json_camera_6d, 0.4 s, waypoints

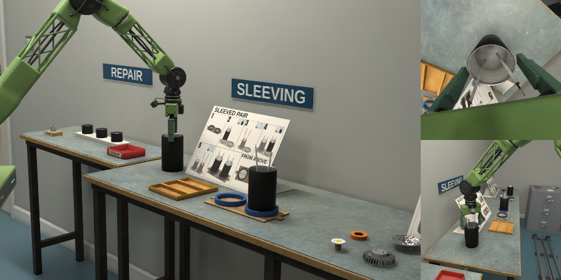R -154 -17 2426, -1 98 21, 6 -21 98, 104. Base. Camera 627, 1 -98 -21
{"arm": {"position": [-0.154, -0.017, 2.426], "rotation": [-0.998, -0.025, 0.055, 0.059, -0.207, 0.977], "gripper": 0.104}, "base": [0.000, 0.000, 0.000]}

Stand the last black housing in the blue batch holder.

{"arm": {"position": [-0.154, -0.015, 2.426], "rotation": [-0.999, -0.022, 0.046, 0.050, -0.207, 0.977], "gripper": 0.064}, "base": [0.000, 0.000, 0.000]}
